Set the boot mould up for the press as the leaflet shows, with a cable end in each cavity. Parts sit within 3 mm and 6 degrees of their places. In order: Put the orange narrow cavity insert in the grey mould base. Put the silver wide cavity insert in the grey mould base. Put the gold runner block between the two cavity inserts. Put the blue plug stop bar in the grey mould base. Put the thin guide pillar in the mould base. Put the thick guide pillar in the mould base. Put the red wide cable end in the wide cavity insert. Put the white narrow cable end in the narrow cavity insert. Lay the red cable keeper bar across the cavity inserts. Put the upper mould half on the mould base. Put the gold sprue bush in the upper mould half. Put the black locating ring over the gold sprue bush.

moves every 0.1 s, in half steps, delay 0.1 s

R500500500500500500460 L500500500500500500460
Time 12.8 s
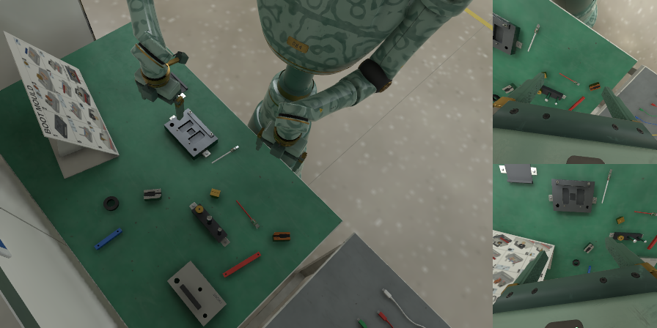C564 R462718394500600499585500448110e449646464 L545728362500600499585500448110e604681404

R506494489500488500460 L508494489500506500460
R514486470500468500460 L519484473500514500460
R519482453500452500480 L536474452500522500477
R523478445500442500500 L547466434500530500500
R525476444500440500500 L556458423500538500500
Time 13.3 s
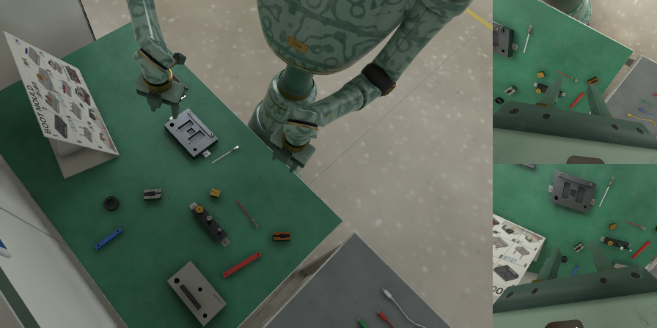C564 R465715387500600499596500473053e450646458 L550724354500600499578500437048e606681401

R523476443500440500500 L561452414500542500500
R523476443500440500500 L566450411500544500500e527486434
R523476443500440500500 L567450409500544498500e530482430
R523478443498440500500 L567452409500542498500
R523478443498440500500 L565452409502542500500e542468421
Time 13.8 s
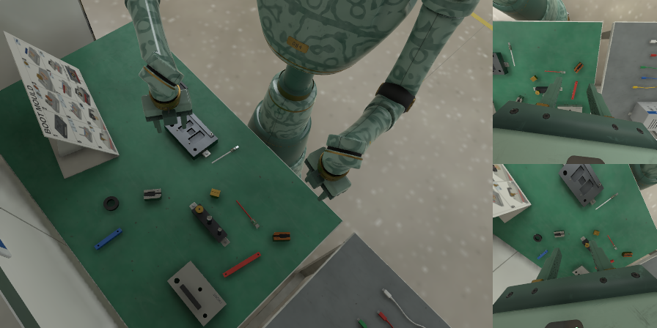C564 R472708371500600500595500531053e455645443 L568711331500600499546500411048e613678385

R523476443500440500500 L564452413500544500500e569450405
R525476444500440500500 L563452415500542500500e584434402
R525476444498440500500 L560456424500536500500e573432418
R523476443498440500500 L551462435500530500500e543450447
R521476445498440500500 L538470450500524500500
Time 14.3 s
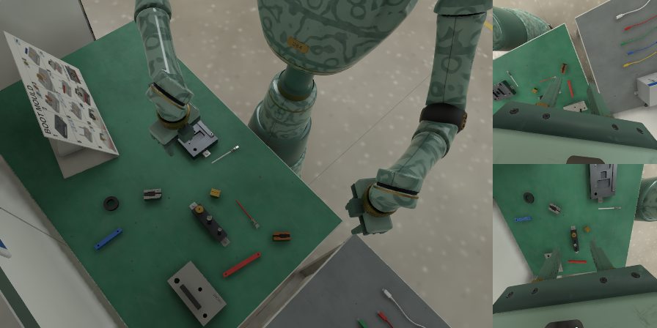C564 R479702355501600500563500578053e463642428 L585698308500600500509500400048e630664362

R521476445498440502500 L525478464500518500500
R521476445498440502500 L516488479500510500500
R523476445500440500500
R522478451498446500500 L502498500
R518482461498458502500
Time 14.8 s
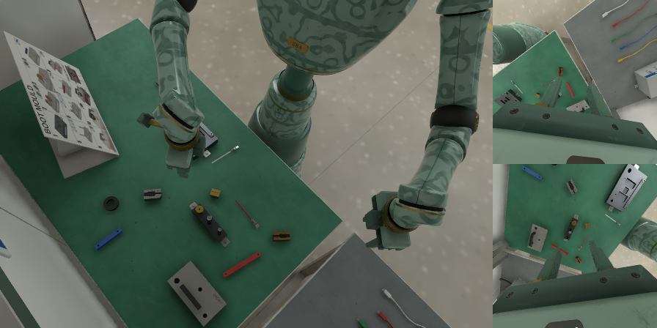C564 R485696340501600501510499599053e476636413 L590694301500600500498500400048e632659356

R509490475498474502500
hold
hold
R500500502500500500500
hold
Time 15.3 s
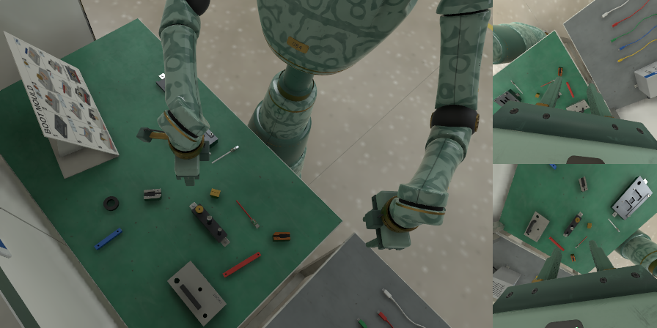C564 R487694335500600500494500600053e483632408 L590694301500600500498500400048e632659356

hold
R500500500 L500502500
R500508502e500510500 L500508500e511500494
R500516502e502522502 L500516502e522500490
R500524500e502532502 L502524500e523508488
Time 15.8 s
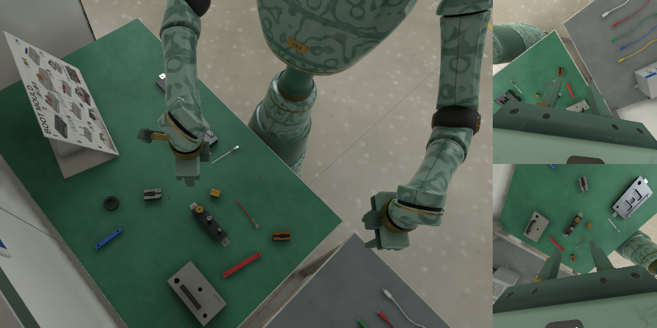C564 R487696335500600500494500600053e483633408 L590696301500600500498500400048e633659356

R502530500e502538500 L502530500e518516489
R502538500e504546501 L500538500e518522491
R500544500e504548501 L500544500e516526493
R500552502e506550499 L502550500e513530494
R500550502e504548501 L502548500e511530496
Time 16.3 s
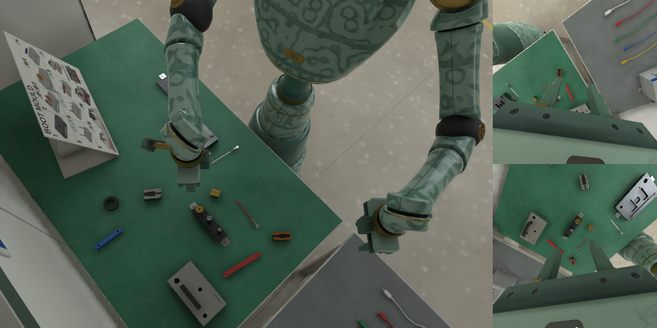C564 R487706335500600500494500600053e484644408 L590707301500600500498500400048e638663353

R502542500e502544500 L500540500e509530496
R500538500e500544500 L500536500e509530494
R500538500e498546500 L500538502e509532496
R500540502e498546500 L500542502e507534495
R500538502e498544500 L500540502e507532495
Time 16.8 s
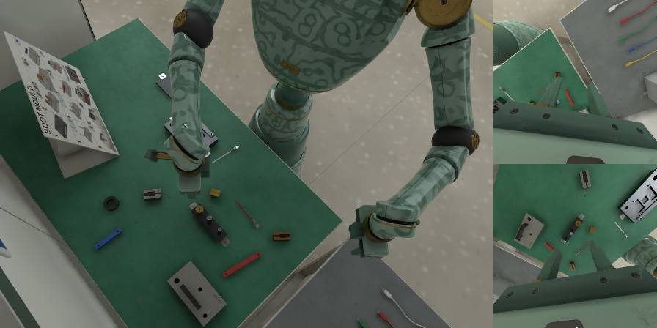C564 R487717335500600500494500600053e485657408 L590717301500600500498500400048e640672352

R500536500e498542500 L500536500e507532495
R500540500e498544500 L502538500e507532495
R500540502e498546500 L502540500e507534495
R500538502e498546500 L500538500e505532495
R500538500e498544500 L500536502e505532495
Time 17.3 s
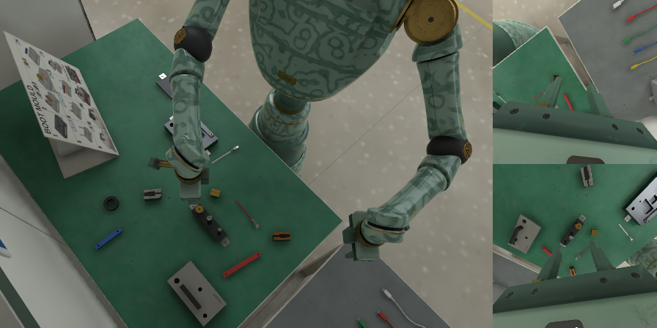C564 R487729335500600500494500600053e484669408 L590730301500600500498500400048e642681350

R502542500e498544500 L500540502e505534495
R502540502e496546499 L500540500e505534495
R500538502e496546499 L502538500e505532495
R500536500e496544499 L500536502e505532495
R500536500e496544499 L500534502e505532493
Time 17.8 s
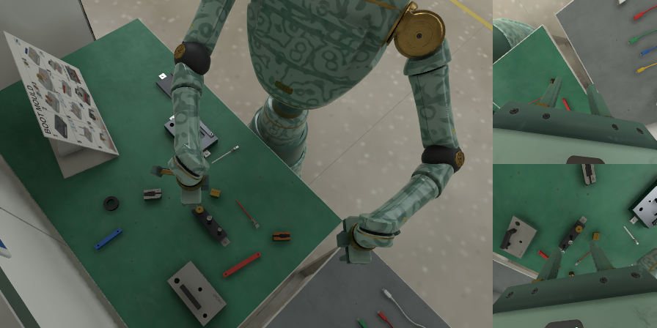C564 R487741335500600500494500600053e483681408 L590741301500600500498500400048e643690349

R500538500e496546499 L500538500e505532493
R500540502e496546499 L502542500e505534493
R500538502e494544499 L500538502e505532495
R500538502e494544499 L500536502e505530493
R500538502e494544499 L502536500e505532493
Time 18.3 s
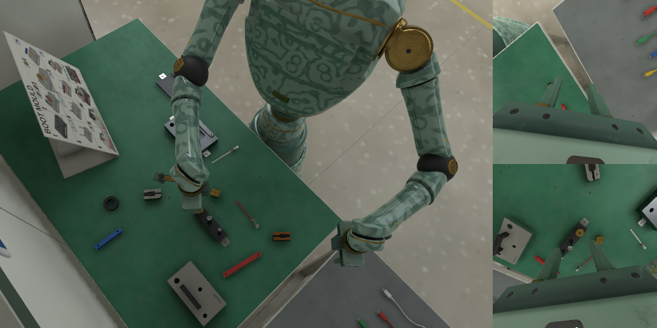C564 R487751335500600500494500600053e482694408 L589751301500600500498500400048e645699348

R500536500e494544499 L502536500e505532493
R502536500e494546497 L500536500e505530493
R502538500e494548499 L500538500e505530493
R500538502e494548499 L500538502e505530493
R500536502e494546499 L500534502e506530491
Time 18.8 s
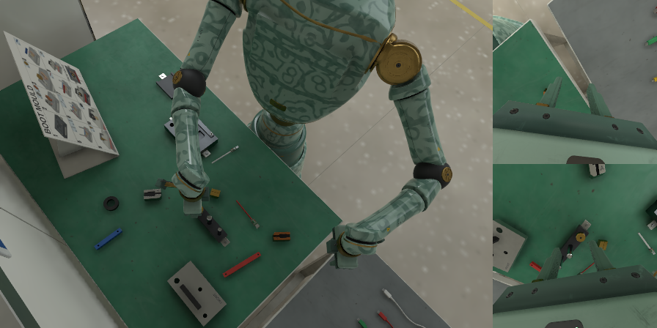C564 R487762335500600500494500600053e480707408 L590762301500600500498500400048e646708346

R500534500e492544498 L500532500e506528491
R502528500e491544496 L502528500e508524489
R500520502e490538498 L500522502e508518489
R500512502e494524499 L500512502e505508493
Le503500496
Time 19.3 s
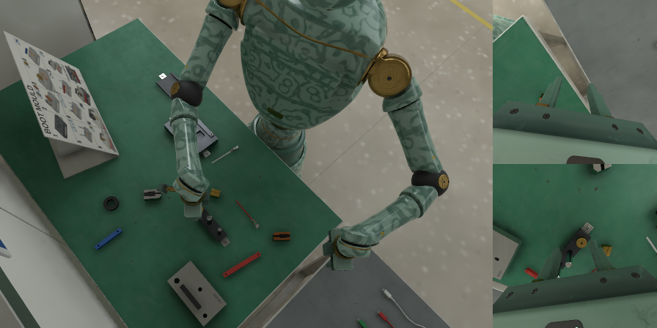C564 R486769335500600500495500600053e478719408 L590770301500600500498500400048e648714343

hold
hold
hold
hold
hold
B500494501
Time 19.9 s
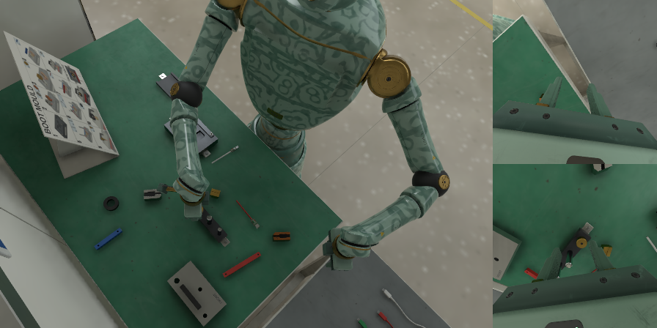C564 R487770335500600500494500600053e478720408 L590770301500600500498500400048e649714343

B501481504
B503468507
B503457509
B504448511
B504443512
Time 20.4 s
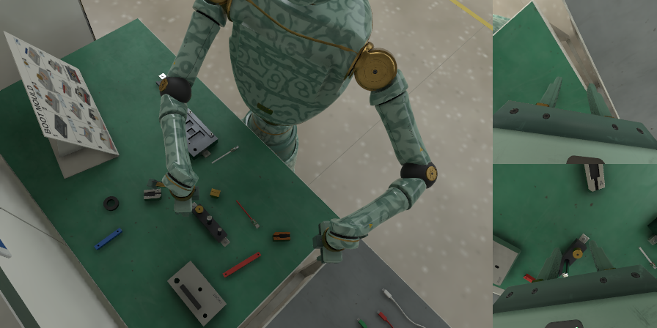C564 R477770340500600500493500600053e467720412 L581770307500600500500500400048e639714350

B504442512
B504444511
B504451510
B503460509
B502472506
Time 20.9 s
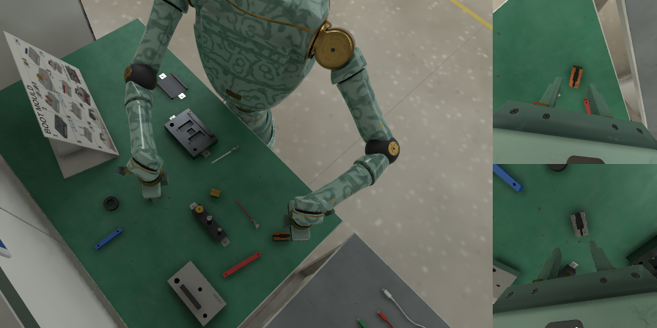C564 R455770350500600500488500599053e442720421 L559769322500600500504500400048e616714367

B501486503
hold
hold
hold
hold
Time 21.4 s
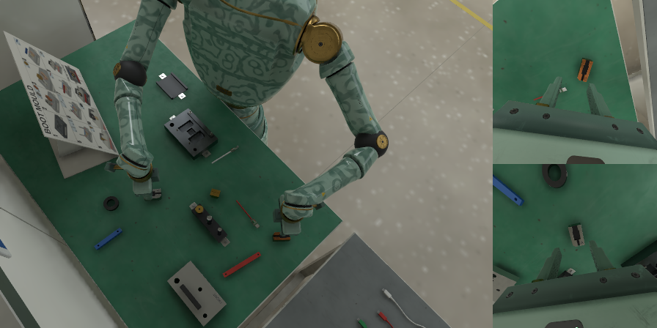C564 R450770352500600500487500599053e435720423 L555770325500600500505500400048e610714371

hold
hold
R500510502 L507510487
R498520502 L511520476
R496524501 L509524473500502500500
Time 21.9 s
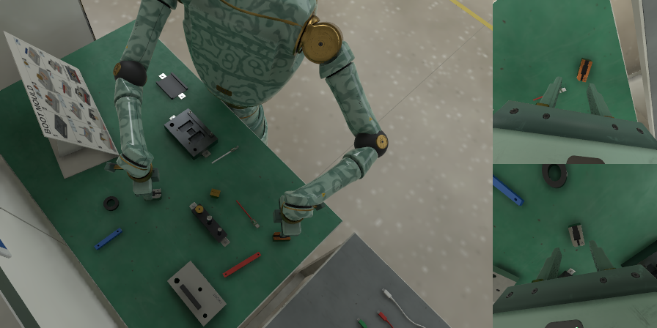C564 R449771352500600500487500599053e435720423 L555771324500600500505500400048e610715371

R498518502 L509520475
R498510502 L507510487
hold
hold
hold
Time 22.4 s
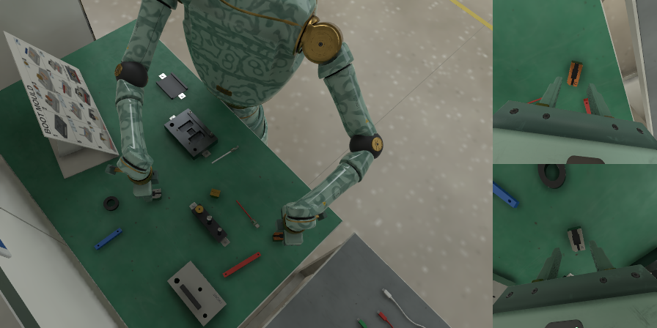C564 R449775352500600500487500599053e436721424 L557775319500600500504500400048e608717371

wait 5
L498498502
R500498502
hold
hold
hold
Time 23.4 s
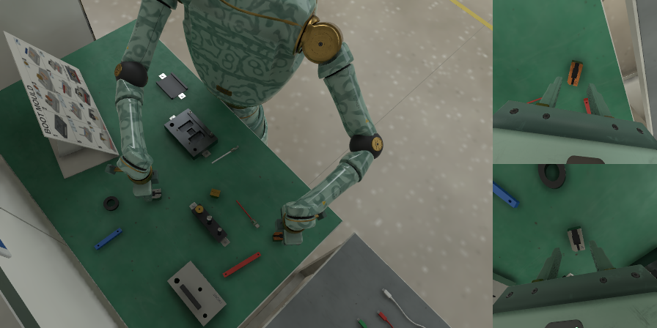C564 R449775352500600500487500599053e436721424 L557775319500600500504500400048e608717371

L502518500
L502538502
L502548502498500500500
L502546502
L502538502
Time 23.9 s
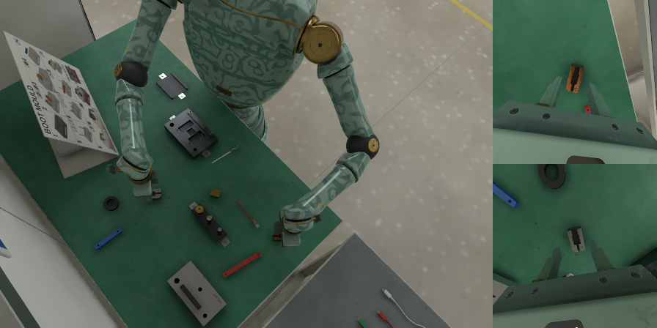C564 R449775352500600500487500599053e436721424 L557783319500600500504500400048e606720372

L502528502
L500514500
hold
hold
L500498502500500500460
L500498502500500500460
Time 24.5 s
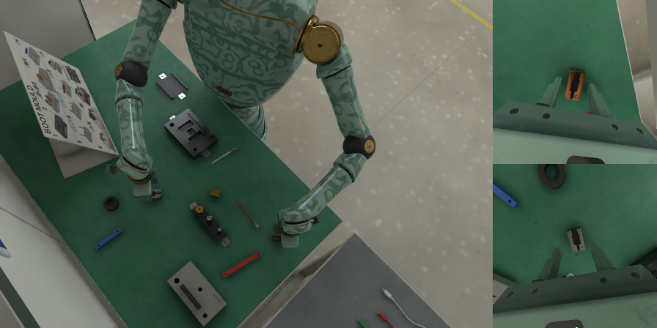C564 R449775352500600500487500599053e436721424 L557788319500600500504500400048e605722373

L500498500500500500460
L502498500500500500490
L500498500500500500490
L500490500500500500490
L497478504
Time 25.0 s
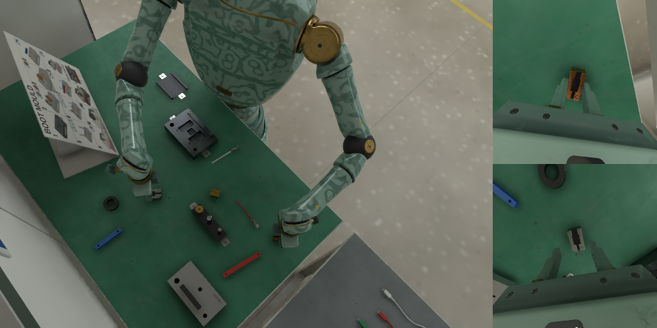C564 R449775352500600500487500599053e436721424 L557788319500600500504500400026e605722373

L485464513500510500500
L464456526500520500500
L441462544500538500500
L422474558502554500500
L409482568502560500500
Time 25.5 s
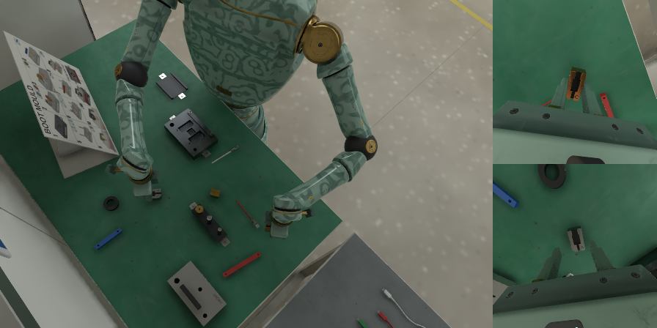C564 R449775352500600500487500599053e436721424 L548779326500600499483499402026e605720371

L405486571500562500500
L406488574500564502500
L408490576502564502500e442526497
L409490578502562500500
L413490579500562500500
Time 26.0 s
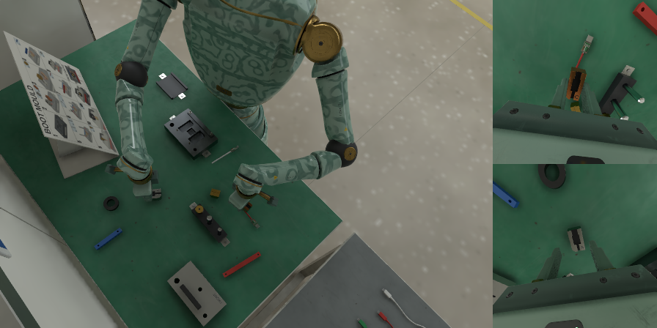C564 R449775352500600500487500599053e436721424 L522777346500600500430500429026e592726369

L419490584500562500500
L422490589502562502500
L425490591502562502500e429520509
L429490594500564500500e424518512
L432490597500564500500e424514514
